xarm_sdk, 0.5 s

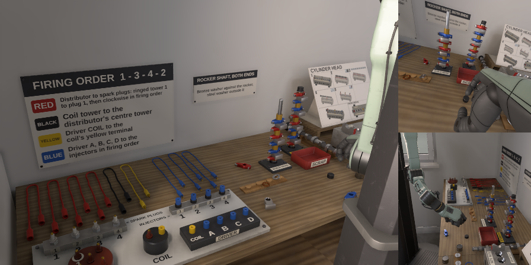R 465 -176 898, -4 35 -94, 99 13 1, 20, tips 22 29 128, 22 84 130, 8 53 89, -13 48 79. Base. Camera -559 438 1501, 91 -6 -41, -6 -100 2
arm.set_servo_cartesian([464.6, -175.5, 898.0, 179.6, -20.6, 97.6])
arm.set_gripper_position(150)
arm.move_thumb(22.3, 29.0, 128.4)
arm.move_index(22.5, 84.0, 130.4)
arm.move_middle(8.1, 52.7, 89.2)
arm.move_ring(-13.4, 48.1, 79.4)
base.move(0.0, 0.0, 0.0)

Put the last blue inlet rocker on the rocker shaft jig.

arm.set_servo_cartesian([405.1, -218.4, 847.4, 180.1, -19.8, 93.3])
arm.move_index(22.4, 83.9, 130.4)
arm.move_middle(8.1, 52.7, 89.3)
arm.move_ring(-13.5, 48.1, 78.6)
base.move(-0.2, 0.0, 0.0)
